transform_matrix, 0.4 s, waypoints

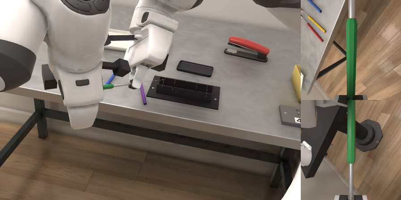R 553 -55 131, -68 0 -74, 64 50 -58, 7. L 464 51 138, 41 33 -85, -67 -53 -52, 8. Camera -57 -245 516, 81 20 -56, 29 -95 8
right matrix: -0.370 0.636 -0.677 0.553 0.864 0.504 0.001 -0.055 0.342 -0.584 -0.736 0.131; gripper: 0.007
left matrix: 0.624 -0.666 0.409 0.464 -0.782 -0.531 0.327 0.051 0.000 -0.524 -0.852 0.138; gripper: 0.008

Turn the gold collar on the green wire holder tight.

right matrix: -0.310 0.509 -0.803 0.552 0.909 0.405 -0.095 -0.054 0.277 -0.760 -0.588 0.129; gripper: 0.022
left matrix: 0.616 -0.539 0.574 0.462 -0.788 -0.423 0.448 0.049 0.001 -0.728 -0.685 0.137; gripper: 0.000
